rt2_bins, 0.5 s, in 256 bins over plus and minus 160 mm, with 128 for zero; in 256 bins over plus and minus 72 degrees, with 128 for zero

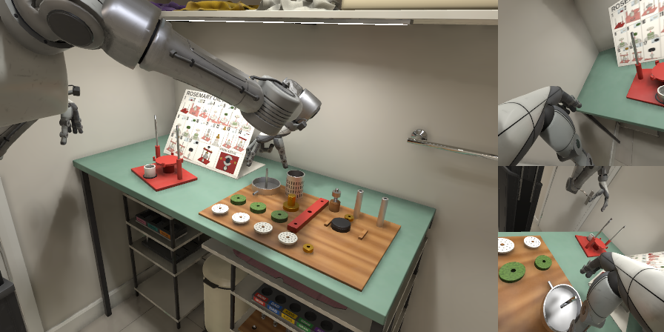R 642 -348 953, 0 1 -100, -25 97 1, 104, tips 9 -10 133, 26 112 135, 7 113 135, -11 43 71. L 370 236 1032, 0 0 -100, -82 -57 0, 104, tips 9 10 133, 25 -112 135, 6 -113 135, -11 -113 131. Base. Camera -316 -718 1370, 84 38 -38, 43 -90 3

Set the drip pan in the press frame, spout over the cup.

0 128 127 87 127 128 127 0 128 128 128 128 128 128 128 128 128 128 128 128 128 128 128 128 128 128 0 128 128 128 128 128 128 128 128 128 128 128 128 128 128 128
